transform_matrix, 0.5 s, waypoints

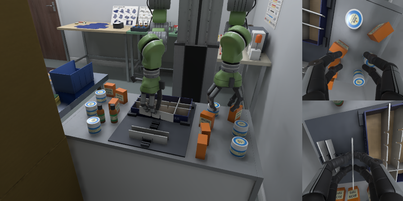R 563 -97 80, 1 0 -100, -99 15 -1, 0, tips 18 -6 146, 18 7 146, -18 7 146, -18 -6 146. L 501 173 109, 0 0 -100, -27 96 0, 52, tips 18 34 146, 18 -34 146, -18 -34 146, -18 34 147. Base. Camera 1230 110 522, -83 -26 -50, -30 96 -1
right matrix: -0.148 -0.989 0.007 0.563 -0.989 0.148 0.002 -0.097 -0.003 -0.007 -1.000 0.080; gripper: 0.000; thumb: 0.018 -0.006 0.146; index: 0.018 0.007 0.146; middle: -0.018 0.007 0.146; ring: -0.018 -0.006 0.146
left matrix: -0.964 -0.265 0.002 0.501 -0.265 0.964 -0.001 0.173 -0.002 -0.002 -1.000 0.109; gripper: 0.052; thumb: 0.018 0.034 0.146; index: 0.018 -0.034 0.146; middle: -0.018 -0.034 0.146; ring: -0.018 0.034 0.147
base: 0.000 0.000 0.000

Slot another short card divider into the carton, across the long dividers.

right matrix: -0.768 -0.641 -0.014 0.485 -0.641 0.768 0.002 -0.074 0.010 0.011 -1.000 0.093; thumb: 0.018 0.013 0.135; index: 0.018 -0.020 0.130; middle: -0.018 -0.018 0.130; ring: -0.018 0.020 0.130
left matrix: -0.964 -0.265 0.003 0.501 -0.265 0.964 -0.001 0.173 -0.003 -0.002 -1.000 0.109; ring: -0.018 0.034 0.146
